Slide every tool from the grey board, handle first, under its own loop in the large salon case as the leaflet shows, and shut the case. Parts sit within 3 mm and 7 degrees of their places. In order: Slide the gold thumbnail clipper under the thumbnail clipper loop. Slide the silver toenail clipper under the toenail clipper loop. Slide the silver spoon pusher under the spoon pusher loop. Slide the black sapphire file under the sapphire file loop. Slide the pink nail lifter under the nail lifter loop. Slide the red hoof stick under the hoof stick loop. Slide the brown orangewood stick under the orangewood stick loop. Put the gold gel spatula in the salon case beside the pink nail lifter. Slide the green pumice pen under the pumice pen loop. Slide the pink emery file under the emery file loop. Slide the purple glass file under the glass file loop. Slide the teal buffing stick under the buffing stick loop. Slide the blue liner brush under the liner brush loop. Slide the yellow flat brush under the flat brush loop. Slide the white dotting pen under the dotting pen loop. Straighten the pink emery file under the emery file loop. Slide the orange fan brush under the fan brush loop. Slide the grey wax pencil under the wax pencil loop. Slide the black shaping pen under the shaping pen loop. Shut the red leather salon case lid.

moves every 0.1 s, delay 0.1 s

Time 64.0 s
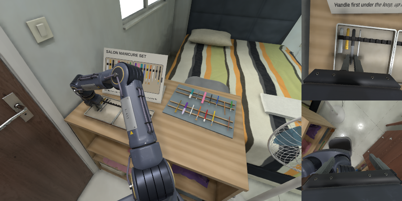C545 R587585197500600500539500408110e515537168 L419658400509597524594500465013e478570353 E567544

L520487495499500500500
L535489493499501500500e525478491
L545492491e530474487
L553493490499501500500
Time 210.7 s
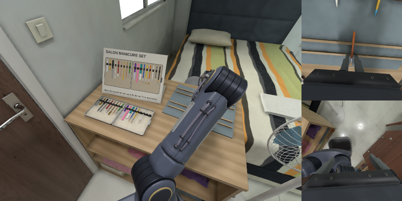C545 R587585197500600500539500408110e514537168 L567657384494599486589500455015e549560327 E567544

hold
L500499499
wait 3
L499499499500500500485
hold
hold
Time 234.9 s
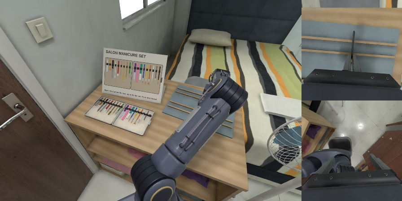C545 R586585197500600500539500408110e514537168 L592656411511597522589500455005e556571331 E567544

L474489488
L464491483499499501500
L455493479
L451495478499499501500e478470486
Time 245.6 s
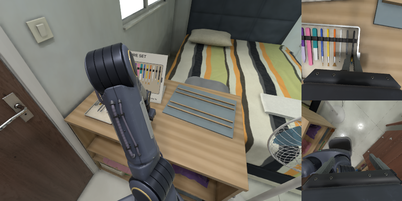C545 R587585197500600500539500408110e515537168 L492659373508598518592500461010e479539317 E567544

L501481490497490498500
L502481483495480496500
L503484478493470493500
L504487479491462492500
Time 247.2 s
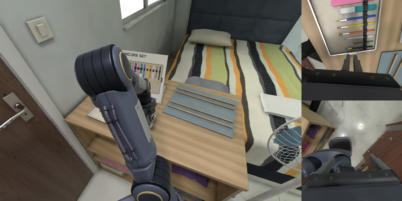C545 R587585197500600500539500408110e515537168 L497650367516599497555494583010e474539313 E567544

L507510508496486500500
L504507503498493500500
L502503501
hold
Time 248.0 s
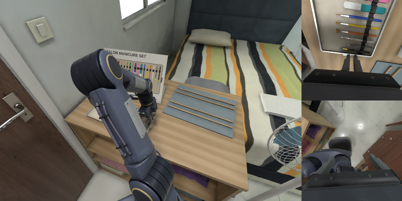C545 R587585197500600500539500408110e515537168 L500654371517598493537500593010e468545321 E567544

L504500490501502501500
L504500490500502501500
L504500490500502500500
L504501490500502500500
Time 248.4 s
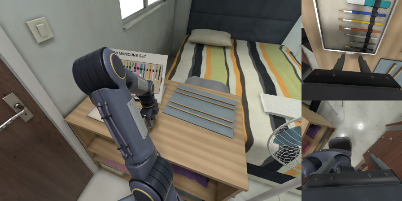C545 R587585197500600500539500408110e515537168 L501654367515599493539500592042e470543319 E567544

L503504493
L501508497
L500511500
L500511500
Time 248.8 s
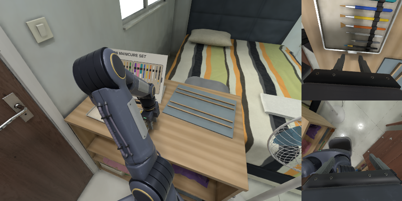C545 R587585197500600500539500408110e515537168 L502657365515599493541500591042e471543319 E567544

L499508500
L498505501
L498502501
hold
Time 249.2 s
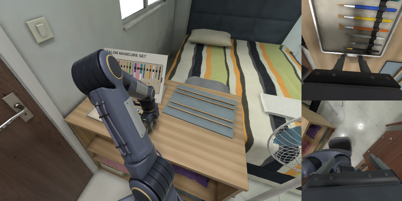C545 R587585197500600500539500408110e515537168 L502660366515599493541500591042e468545322 E567544

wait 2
L500499499500500500460
L500499499500500500460
L500499499500500500460
L500500500500500500460
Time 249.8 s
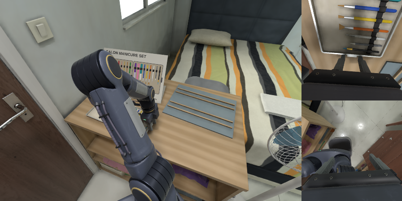C545 R587585197500600500539500408110e515537168 L501660366515599493540500591033e468545322 E567544

hold
hold
L500498499
L500496499
L500492499500500499500
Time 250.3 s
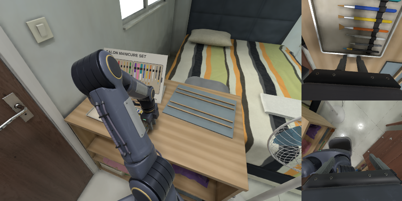C545 R587585197500600500539500408110e515537168 L501660366516599493541500591030e467545322 E567544

L500487500
L499482500500500500500
L498478501500500500500
L496474501
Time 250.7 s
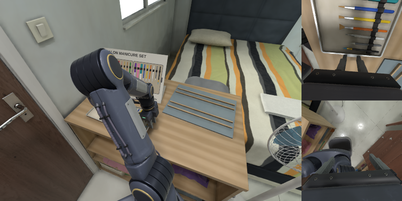C545 R587585197500600500539500408110e515537168 L501656366517598493541500591030e469543319 E567544

L494471502500500499500
L492471502e545482485
L491474502499500500500e572483493
L492477503499500500500e573489498
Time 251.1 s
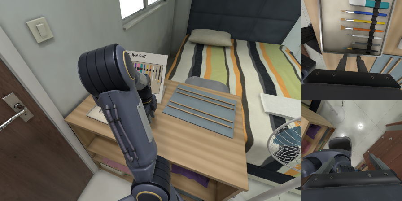C545 R587585197500600500539500408110e515537168 L499645366519598492541500591030e480537312 E567544

L491475506
L487472506500500499500
L484472506
L482474507500500500500
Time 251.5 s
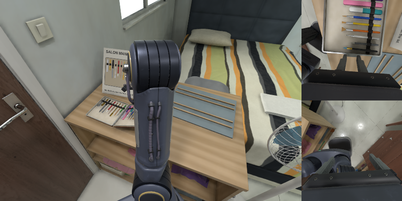C545 R587585197500600500539500408110e515537168 L495635368521597491541500591030e501534311 E567544

L481476508500500500500
L480476509500500499500
L478478509500500499500
L477480510
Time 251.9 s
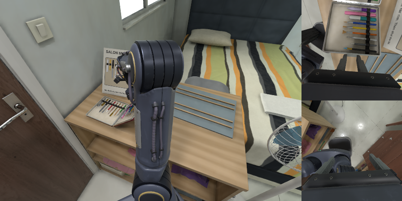C545 R587585197500600500539500408110e515537168 L488624371523597490541500591029e500534311 E567544

L476481510500500500500
L475483511500500499500
L475485511
L473486512500499499500
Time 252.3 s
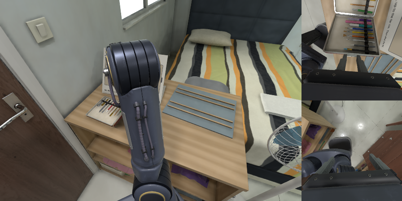C545 R587585197500600500539500408110e515537168 L479616375524596489541500591030e488535312 E567544

L472488513e462512505
L473490513500500499500e467514507
L474493512
L474494512500500499500
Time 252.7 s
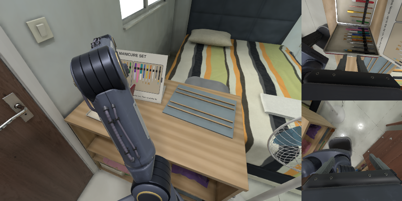C545 R587585197500600500539500408110e515537168 L468612380526596488541500591030e471540313 E567544

L476496510
L479498509500499500500
L483499507
L487499505
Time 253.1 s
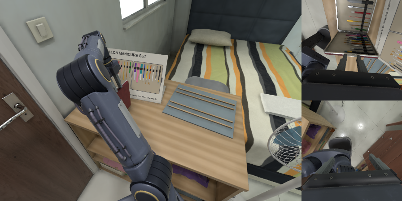C545 R587585197500600500539500408110e515537168 L458610385528595487541500591030e461547317 E567544

L491499504501500500500
L494499502
L497499501
hold
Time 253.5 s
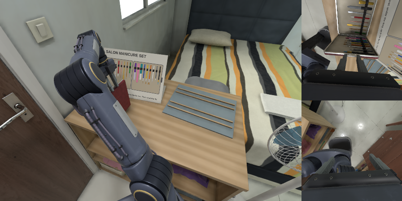C545 R587585197500600500539500408110e515537168 L453610387529595487541500591030e458550319 E567544

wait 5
L500498499500500500512
hold
hold
L501498499
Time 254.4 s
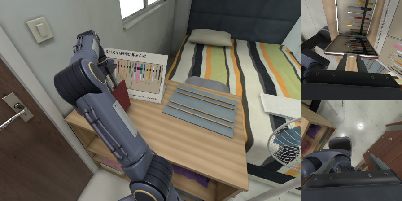C545 R587585197500600500539500408110e515537168 L453610387529595487541500591030e457550319 E567544

hold
hold
L500499500501500502500
L499498500502500505500
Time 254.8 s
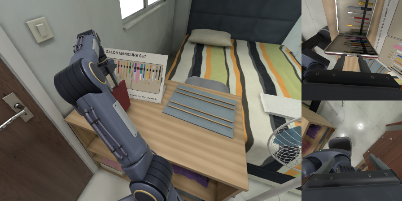C545 R587585197500600500539500408110e515537168 L453610387529595487541500591042e458550319 E567544

L498497500504500509500
L497497501506500514500
L496498501508500517500
L496499501508500518500
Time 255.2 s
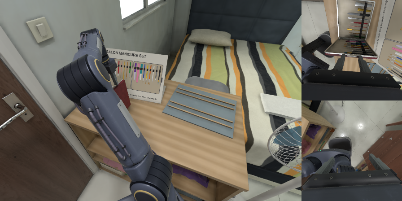C545 R587585197500600500539500408110e515537168 L452609387517598492540500591042e463545317 E567544

L495499501508500518500
L495499502508500518500
L495499502509500518500
L495499502509500518500
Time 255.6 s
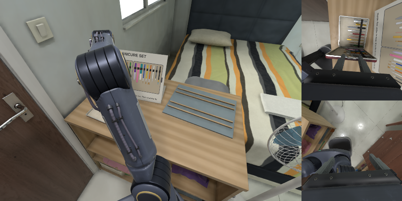C545 R587585197500600500539500408110e515537168 L450609388492600503541500591042e477538313 E567544

L495498502508500518500
L495497502508500518500e546495498
L496499501507500516500
L498502500506500512500
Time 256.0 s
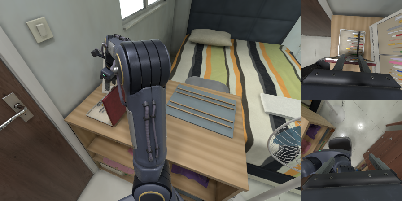C545 R587585197500600500539500408110e515537168 L448609389467593514540500591042e497534311 E567544

L499505499504500507500
L502504498
L504501498500500501500
L504499498
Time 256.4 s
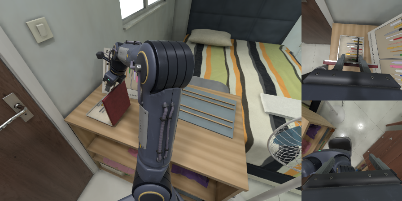C545 R587585197500600500539500408110e515537168 L447610389456588520541499591042e505534311 E567544

L503499498
hold
hold
hold
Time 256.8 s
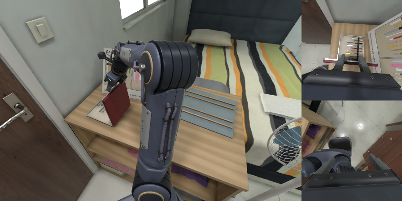C545 R587585197500600500539500408110e515537168 L449610389456588520541500591042e507534311 E567544

hold
hold
L499500499
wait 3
L500500500500500500460
L500500500500500500460
L500499499500500500460
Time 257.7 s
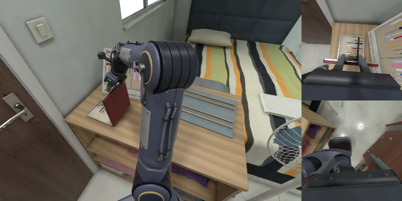C545 R587585197500600500539500408110e515537168 L448611389456588520541500591042e507534311 E567544

hold
hold
L500500499500500500470
hold
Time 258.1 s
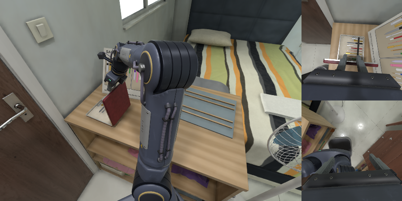C545 R587585197500600500539500408110e515537168 L448611389456588519541500591030e507534311 E567544

hold
L499500500
L498500501
L494501503
L490502505500500499500
L486503507499500498500
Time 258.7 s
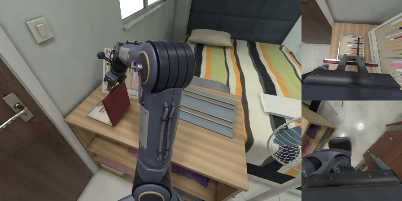C545 R587585197500600500539500408110e515537168 L448611389456588519541500591030e505534311 E567544

L483504508499500497500
L480506509499500496500
L477507511499500496500
L474510512499500496500
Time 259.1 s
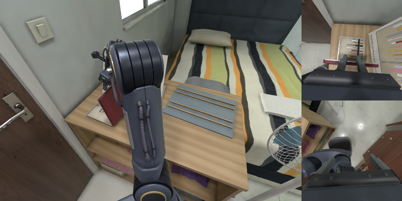C545 R587585197500600500539500408110e515537168 L441612392460590517541501591029e488535312 E567544

L474512513499500496500
L476514511499499495500
L477515511499499496500
L478516510499500496500
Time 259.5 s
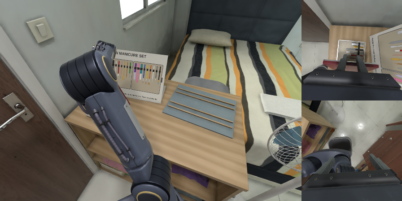C545 R587585197500600500539500408110e515537168 L431617397466593515541500591030e465543314 E567544

L479518510499500496500
L480519509498500495500
L481520508498500495500
L483521508499500496500
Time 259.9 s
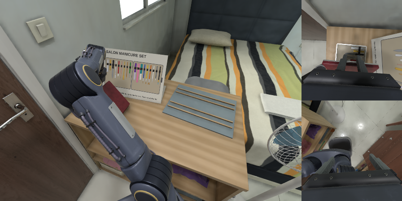C545 R587585197500600500539500408110e515537168 L422624401472595512541500591030e453553319 E567544

L484522507499500496500
L485524507499500496500
L486525506498500496500
L488526505498500496500
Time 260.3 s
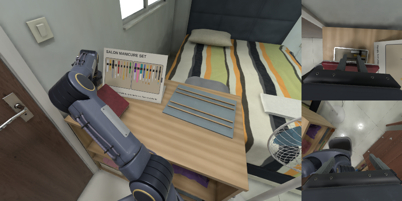C545 R587585197500600500539500408110e515537168 L415633404479597510541500591030e446563324 E567544

L490526504499500496500
L492526503499500496500
L493527503498500496500
L494527502498500496500
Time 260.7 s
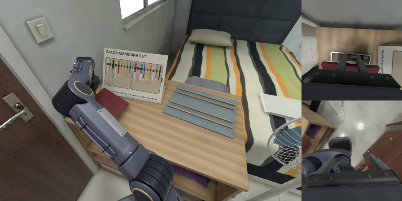C545 R587585197500600500539500408110e515537168 L410644406485599507541500591030e441573328 E567544

L496526502498500496500
L498522501499500497500
L499520501499500497500
L500516500
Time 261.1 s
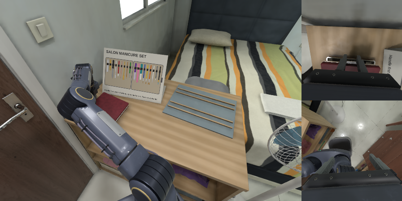C545 R587585196500600500539500408110e515537168 L408655407491599504541500591030e438582332 E567544

L500512500500500498500
L501508500
L501504500500500499500
hold
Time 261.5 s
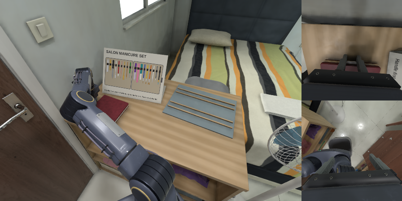C545 R587585196500600500539500408110e515537168 L407661407494600503541500591030e437587333 E567544

hold
L501499500500500500500
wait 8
L501499499500500500520
hold
hold
hold
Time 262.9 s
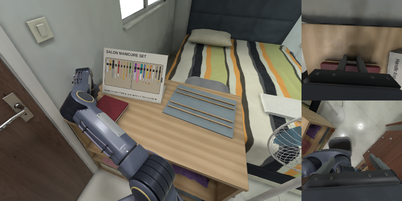C545 R587585197500600500539500408110e515537168 L407661407494600503541500591030e437587333 E567544

hold
hold
hold
hold
L500496500
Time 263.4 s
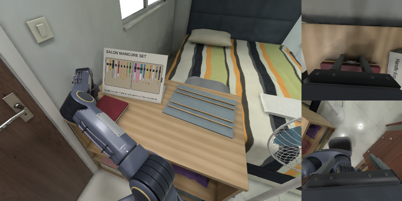C545 R587585196500600500539500408110e515537168 L408661407494600503541500591050e437587333 E567544

L500492500
L502485499
L503478497
L507470493
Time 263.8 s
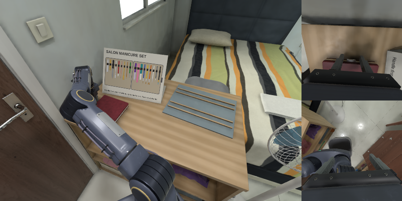C545 R587585196500600500539500408110e515537168 L408657407494600503541500591050e438585333 E567544

L513463487
L520460480
L526460475
L527468474
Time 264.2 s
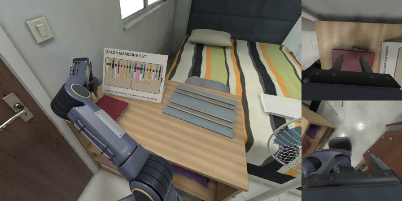C545 R587585196500600500539500408110e515537168 L414643401493600503541500591050e439574327 E567544

L525474476
L519482481
L513489487
L508494493
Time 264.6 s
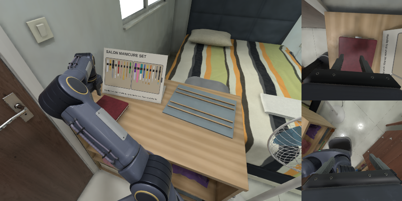C545 R587585197500600500539500408110e515537168 L422633393493600503541500591050e444560317 E567544

hold
L502499499
L501500499
hold
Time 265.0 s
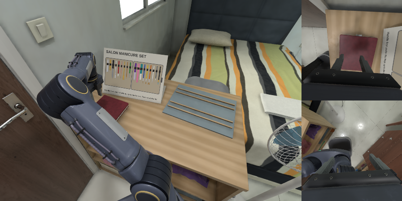C545 R587585197500600500539500408110e515537168 L424632392493600503541500591050e445558316 E567544

hold
hold
hold
hold
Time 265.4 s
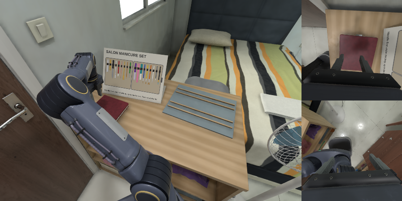C545 R587585197500600500539500408110e515537168 L424633392494600503541500591050e445558316 E567544

hold
hold
hold
hold
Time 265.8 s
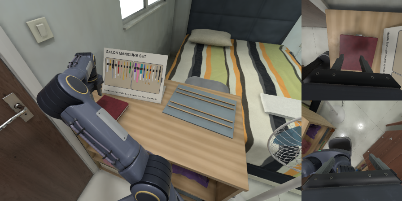C545 R587585197500600500539500408110e515537168 L424633392494600503541500591050e445558316 E567544

done
